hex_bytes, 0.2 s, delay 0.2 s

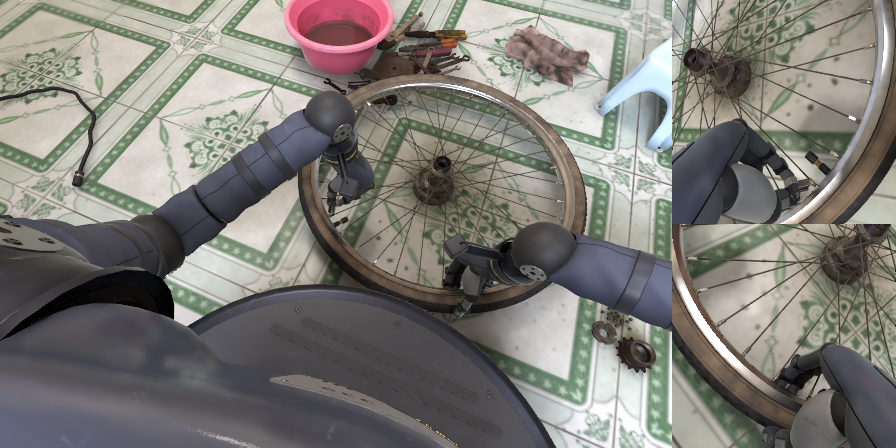R 211 640 191, -18 87 -46, 2 47 88, 35, tips 15 20 124, 24 71 126, 7 70 125, -10 43 56, -22 41 51. L 2 616 380, -43 90 -5, -88 -43 -22, 0, tips 16 -37 124, 17 -56 125, 6 -45 63, -10 -42 56, -22 -42 51. Camera 702, 0 88 47, 100 0 0

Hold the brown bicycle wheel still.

800800800800800800CA18008008008008008008008008008008008008008008007F87F88218588F384EFFF800800800800800800800800800800800800800800800
